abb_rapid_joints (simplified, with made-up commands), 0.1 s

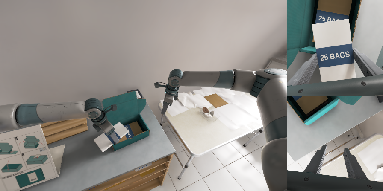R joints 90 52 -100 108 81 -73 0, 619 -284 180, 16 5 -99, 84 -53 11, 49. L joints 84 30 -103 111 75 -68 25, 554 69 111, 8 -14 -99, -86 -51 0, 96. Torso joints 783. Base. Camera 140 -22 719, 76 -19 -63, -25 -97 0
T_ROB_R: MoveAbsJ [90.2,51.6,-99.8,107.9,80.5,-73.0,-0.5], v10, fine, tool0;
T_ROB_R: g_MoveTo 48.7;
T_ROB_L: MoveAbsJ [84.0,30.1,-102.9,110.8,75.1,-68.2,24.6], v10, fine, tool0;
T_ROB_L: g_MoveTo 95.9;
Set_torso [782.5];
Set_base [0.0,0.0,0.0];

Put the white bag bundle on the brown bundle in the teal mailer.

T_ROB_L: MoveAbsJ [83.3,20.9,-101.8,100.9,79.1,-67.3,10.2], v400, fine, tool0;
T_ROB_L: g_MoveTo 94.0;
Set_base [-0.2,0.0,0.0];
